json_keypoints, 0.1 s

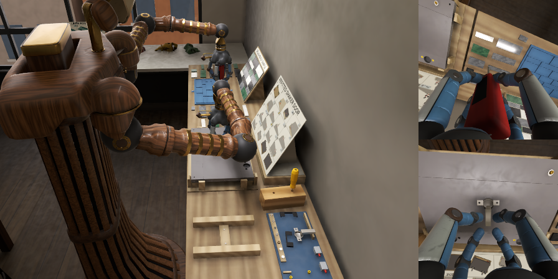R 521 224 143, 0 0 -100, 78 62 0, 36, tips 0 -29 177, 27 0 177, 0 27 177, -27 0 177. L 619 644 281, -2 -1 -100, -83 56 1, 35, tips 0 29 177, 30 -3 177, 2 -26 176, -26 -2 176. Base. Camera 181 -1121 1097, 17 80 -57, 98 -21 -1
{"right": {"points": [521.3, 224.3, 263.4, 499.2, 206.5, 143.5, 542.9, 241.3, 143.3], "thumb": [0.0, -28.8, 177.1], "index": [27.0, 0.1, 177.1], "middle": [-0.1, 26.7, 177.2], "ring": [-26.7, -0.3, 176.5]}, "left": {"points": [620.8, 644.9, 401.2, 596.1, 659.9, 281.5, 641.9, 628.6, 280.9], "thumb": [0.0, 29.0, 176.9], "index": [30.0, -2.8, 176.9], "middle": [1.8, -26.0, 176.4], "ring": [-25.5, -2.2, 176.2]}, "base": [0.0, 0.0, 0.000]}

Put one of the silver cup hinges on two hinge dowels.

{"right": {"points": [521.3, 224.4, 263.7, 497.0, 204.8, 143.8, 545.2, 243.1, 143.6], "thumb": [0.0, -30.7, 178.8], "index": [31.1, 0.1, 178.6], "middle": [-0.1, 30.7, 178.7], "ring": [-31.4, -0.3, 178.3]}, "left": {"points": [621.0, 645.0, 402.1, 602.4, 655.8, 282.3, 635.9, 632.9, 281.9], "thumb": [-2.0, 4.9, 162.9], "index": [-4.1, -3.8, 155.9], "middle": [3.7, 9.0, 152.4], "ring": [8.5, -2.2, 154.2]}, "base": [0.1, 0.0, 0.000]}
